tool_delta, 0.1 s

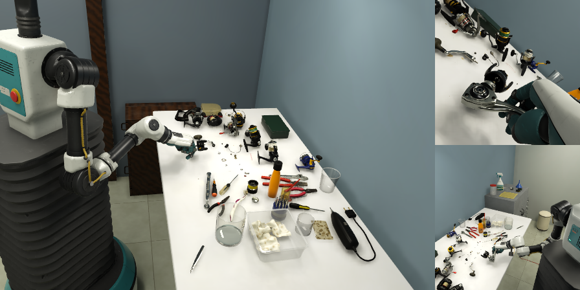R -57 833 1243, 28 96 7, 90 -28 32, 0, tips 16 64 113, 24 62 124, 5 44 118, -10 43 56, -22 42 51. Camera 877, 4 53 85, 100 -8 0

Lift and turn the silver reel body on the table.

R493477502501498505500t508520482i497491497m500499500r500500500l500500500
